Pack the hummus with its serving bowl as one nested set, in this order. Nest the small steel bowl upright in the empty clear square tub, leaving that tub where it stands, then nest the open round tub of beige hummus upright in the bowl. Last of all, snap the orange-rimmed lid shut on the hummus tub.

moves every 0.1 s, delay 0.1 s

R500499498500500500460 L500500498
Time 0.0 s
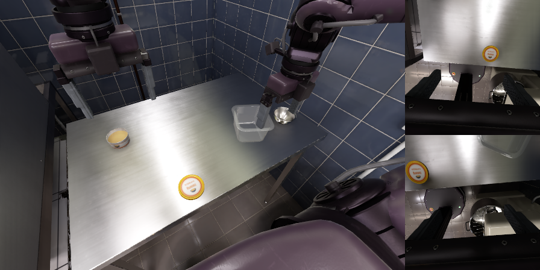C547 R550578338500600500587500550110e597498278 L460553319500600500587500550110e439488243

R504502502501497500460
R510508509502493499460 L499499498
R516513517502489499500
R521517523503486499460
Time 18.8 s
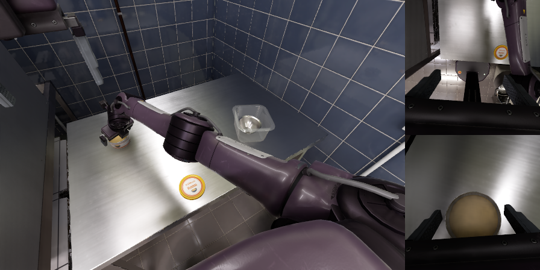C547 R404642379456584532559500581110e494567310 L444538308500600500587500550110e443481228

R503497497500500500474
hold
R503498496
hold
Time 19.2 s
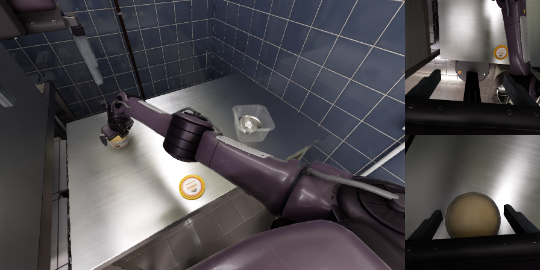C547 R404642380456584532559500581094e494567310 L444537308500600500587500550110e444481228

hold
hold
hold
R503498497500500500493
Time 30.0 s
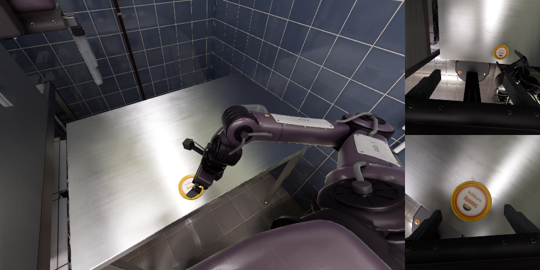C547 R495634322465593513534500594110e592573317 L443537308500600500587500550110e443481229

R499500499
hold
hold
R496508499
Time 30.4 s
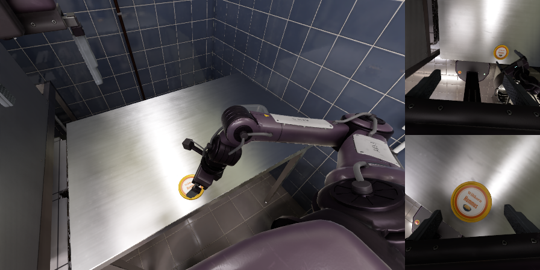C547 R494634322465593513534500594110e591573317 L443537308500600500587500550110e443481229

R492517500
R490521501
R490521501
R491519500
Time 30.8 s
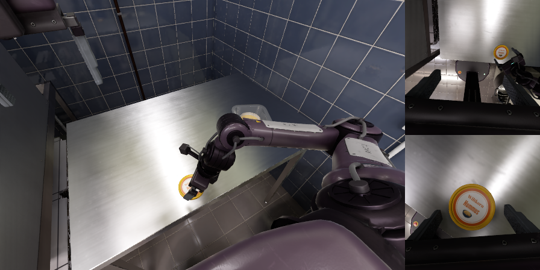C547 R491643323465593513534500594110e588578318 L443537308500600500587500550110e443481229

R493514500
R496509500
R498504500
R499501499
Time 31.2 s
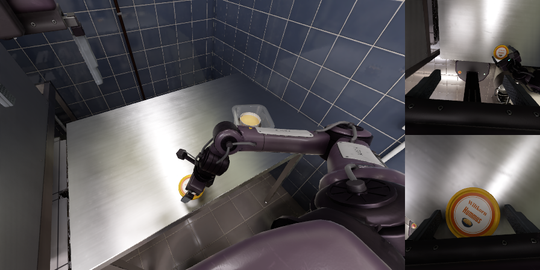C547 R489648323465593513534500594110e587581317 L443537308500600500587500550110e443481229

hold
hold
R500499499500500500480
hold
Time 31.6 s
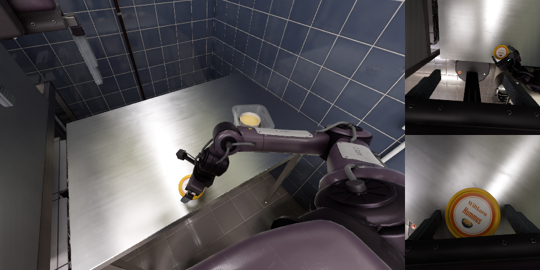C547 R489648323465593513534500594110e587581317 L443537308500600500587500550110e443481229

hold
hold
hold
hold
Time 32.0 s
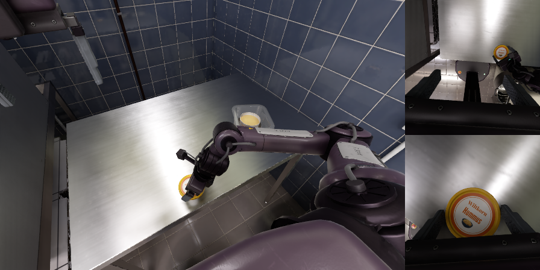C547 R489648324465593513534500594098e587581317 L443537308500600500587500550110e443481229

hold
hold
R500487499
R503474502
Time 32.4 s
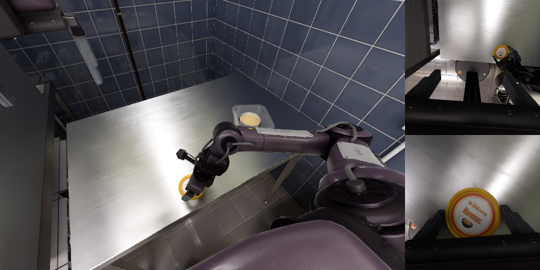C547 R489648323465593513534500594098e587581317 L443537308500600500587500550110e443481229

R510465510500502501500
R517462518501503501500
R521461523501503501500
R523463526501503502500
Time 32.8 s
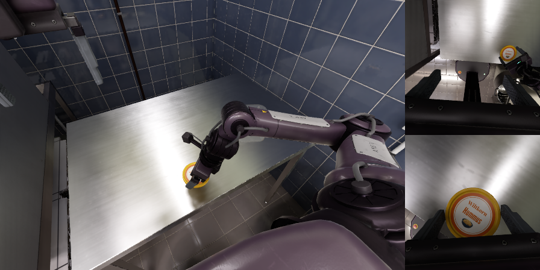C547 R495630331464592515538500593098e593571317 L443537308500600500587500550110e443481229

R526468529501504502500
R527473531501504501500
R529479533501504501500
R531485535501504502500
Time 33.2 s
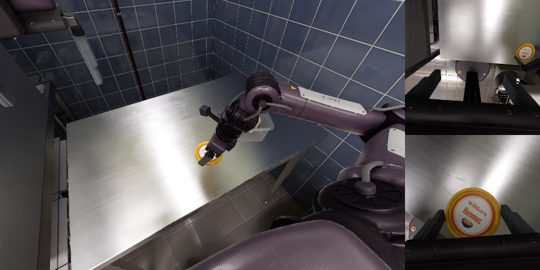C547 R507618345463591518543500590098e603560311 L443537308500600500587500550110e442481229

R533491536501504502500
R534495537501504502500
R533498537502504502500
R533499537502505502500
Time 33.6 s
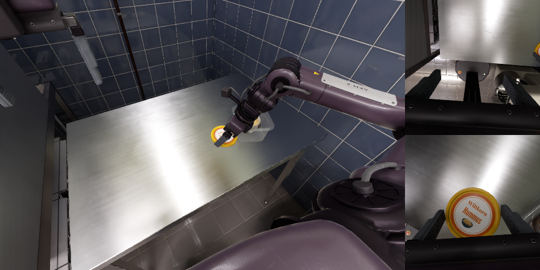C547 R522616362461589522549500587098e609553303 L443537308500600500587500550110e442481229

R533500537501505502500
R533500537501504501500
R533500537502504501500
R533500536502504502500
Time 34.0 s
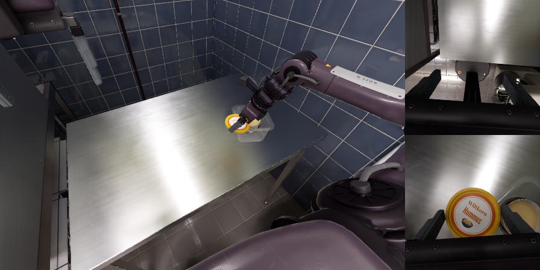C547 R537616380460588526554500584098e609552302 L443537308500600500587500550110e442481228

R533499535501504502500
R531499534501504501500
R524500526501503500500
R516500517501502500500
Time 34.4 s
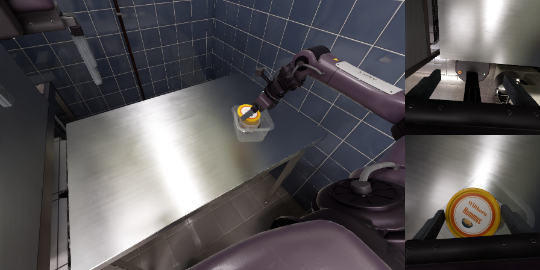C547 R550617394459587528558501581098e607556306 L443537308500600500587500550110e442481228

R507499507501502500500
R502498500
R500498498
hold
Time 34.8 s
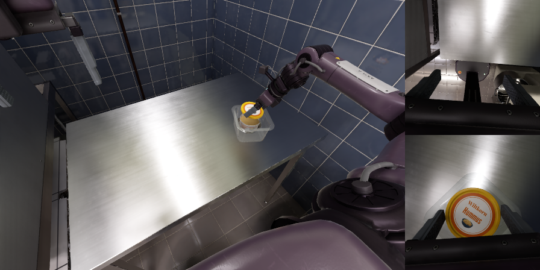C547 R552617397460587530560500580098e606556306 L443537308500600500587500550110e442481228

R499501498
R501509497
R502517496500499500500
R503519495
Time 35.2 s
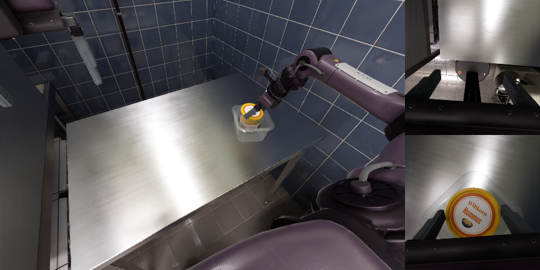C547 R552620397460587529559500580098e606556306 L443537308500600500587500550110e442481228

R502516496
R501511497
R500508498
R498504499
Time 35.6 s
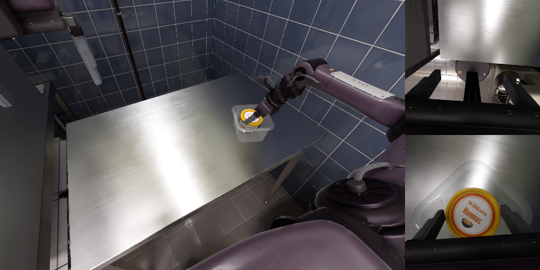C547 R553627396459587529559500581098e607557305 L443537308500600500587500550110e442481228

R496501500
R496500501499500498500
R497500501498500497500
R498500500498500496500e491507510
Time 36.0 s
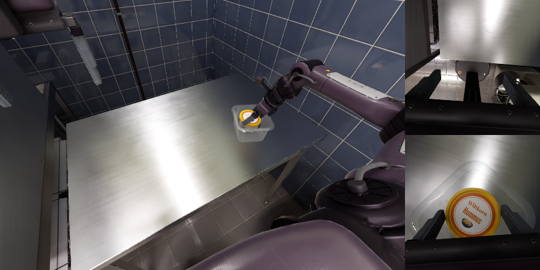C547 R552628397461588528559500581098e605559308 L443537308500600500587500550110e442481228

R498501499497500496500
R498502499496500495500
R498502499496500494500
R500502498497500496500
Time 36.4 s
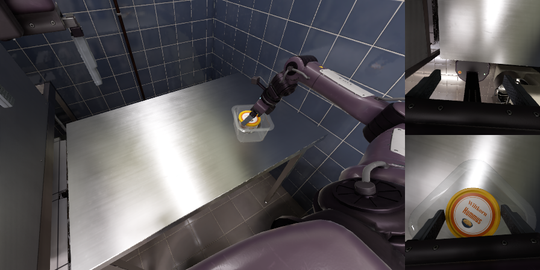C547 R551629397468592523559500581098e600562312 L443538308500600500587500550110e442481228

R502502496499500498500
R502503496
R501506497
R501509497
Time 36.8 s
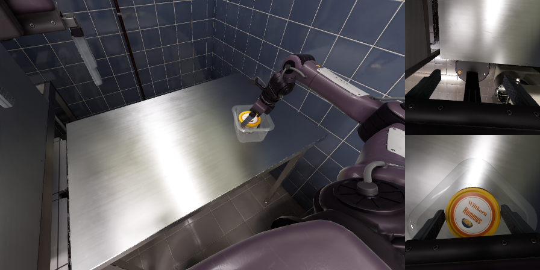C547 R552629397469592523559500581098e600563313 L443538308500600500587500550110e442481229

R501512497
hold
R501510497
R501505497
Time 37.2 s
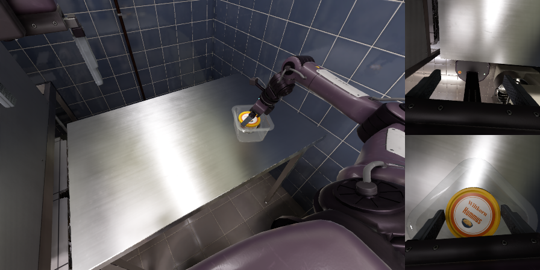C547 R552630398469592523559499581098e600563314 L443538308500600500587500550110e442481230

R502501497
R502500497
hold
R501499496
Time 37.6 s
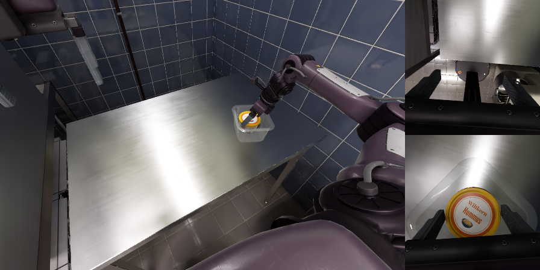C547 R552630397469592522559500581098e600563313 L443538308500600500587500550110e442481228

hold
hold
R500499498500500500510
R500499498500500500508
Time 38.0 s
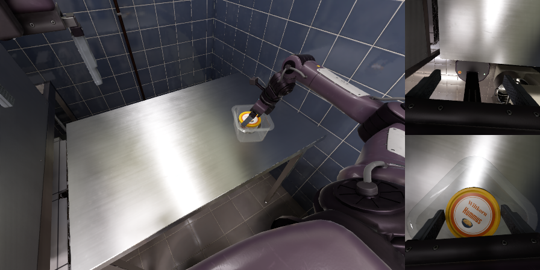C547 R552630397470593522559500581098e600562312 L443537308500600500587500550110e442481228

hold
hold
R499498498
R499488499
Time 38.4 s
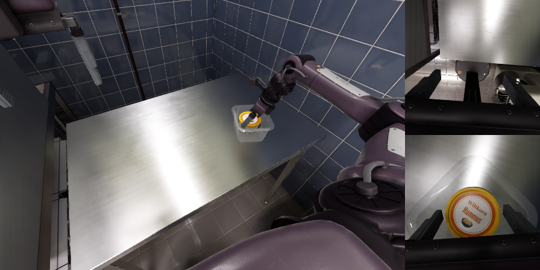C547 R552630397470593522559500581106e600562312 L443538308500600500587500550110e442481228

R500476498500500500504
R503465496
R505460494e501488501
R505467494e500489502
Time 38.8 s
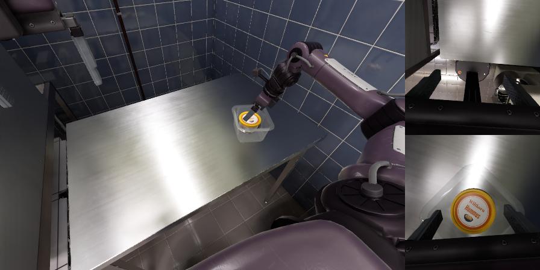C547 R553616396470593522559500581110e601559312 L443538308500600500587500550110e442481228

R504476495e499493503
R502481496e500490502
R502480497e500486501 Le502501503
R503480496e500484500 Le501501503
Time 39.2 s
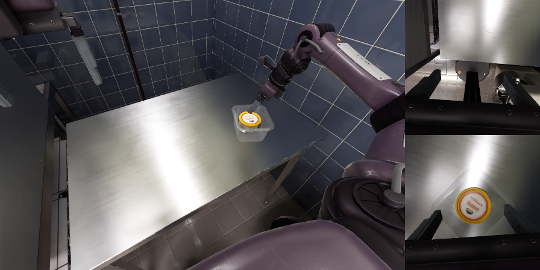C547 R555607395470593522559500581110e602553312 L443538308500600500587500550110e442481228

R503481495e500484500 Le502501503
R502480496e499485499
R502483496e499486500 Le500500504
R502491497e498492501
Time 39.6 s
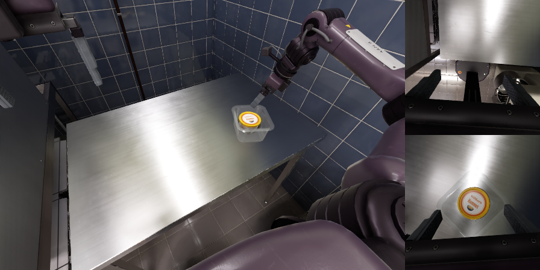C547 R556600393470593522559500581110e603547311 L443538308500600500587500550110e441481228

R501496499e498498502
Re498499502
hold
hold
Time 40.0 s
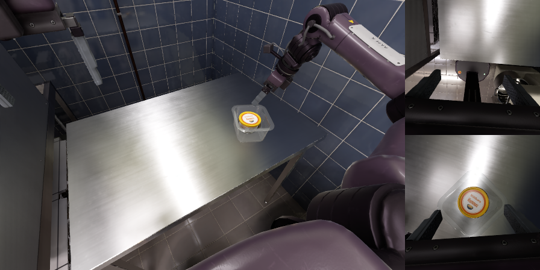C547 R556598394470593522559500581110e603546310 L443538308500600500587500550110e442481228

hold
hold
hold
R499499497
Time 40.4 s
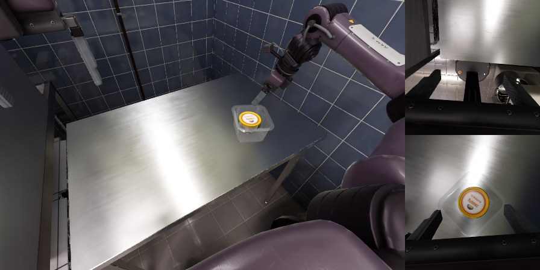C547 R556598394470593522559500581110e603546310 L443538308500600500587500550110e442481228

hold
R500499498
hold
hold
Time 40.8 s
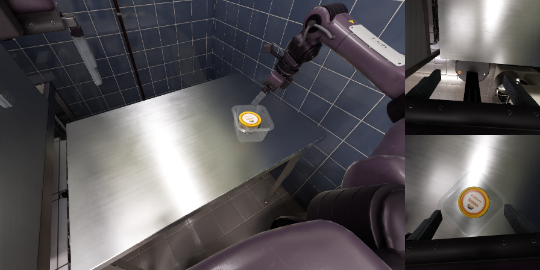C547 R556598393470593522559500581110e603547310 L443538308500600500587500550110e442481228

hold
hold
hold
hold
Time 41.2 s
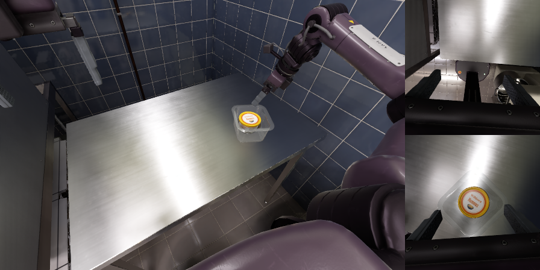C547 R556598393470593522559500581110e603547310 L443538308500600500587500550110e442481228

hold
hold
hold
hold
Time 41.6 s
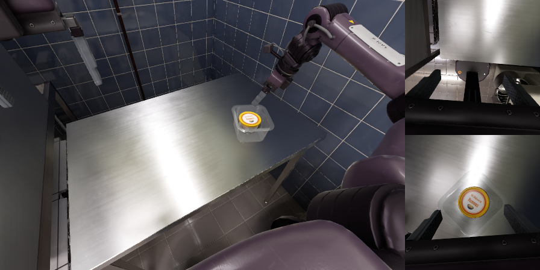C547 R556598393470593522559500581110e603547310 L443538308500600500587500550110e442481228

hold
hold
hold
hold
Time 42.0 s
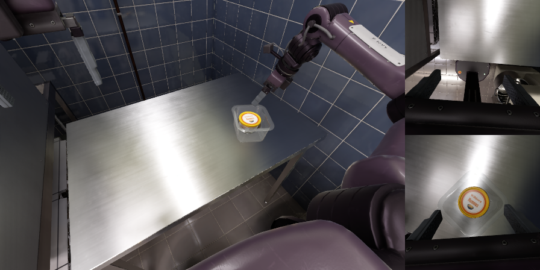C547 R556598393470593522559500581110e603547310 L443538308500600500587500550110e442481228

done
